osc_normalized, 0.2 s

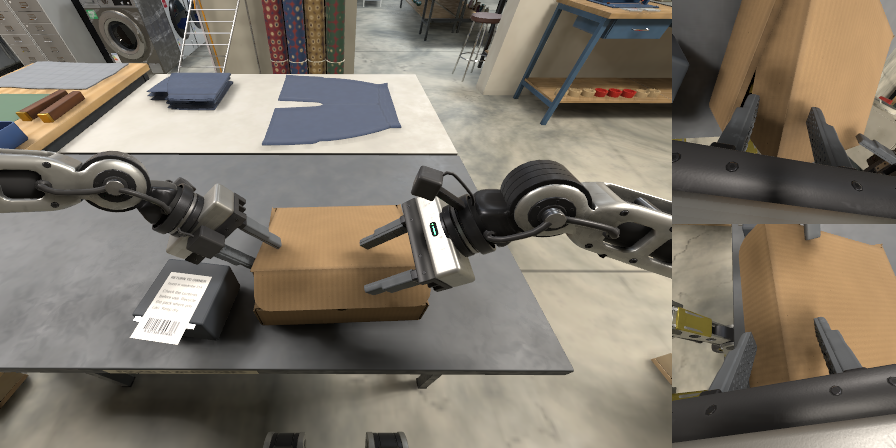R 330 -52 161, 8 72 -68, 99 4 16, 60. L 377 123 126, 10 -61 -79, 26 -75 61, 50. Base. Head 0 48. Camera 119 0 482, 67 0 -74, 0 -100 0

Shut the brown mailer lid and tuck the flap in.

[-0.001, 0.021, -0.020, 0.000, -0.003, 0.003, -0.04, 0.000, 0.000, 0.000, 0.000, 0.000, 0.000, 0.09, 0.000, 0.000, 0.000, 0.000, 0.000]
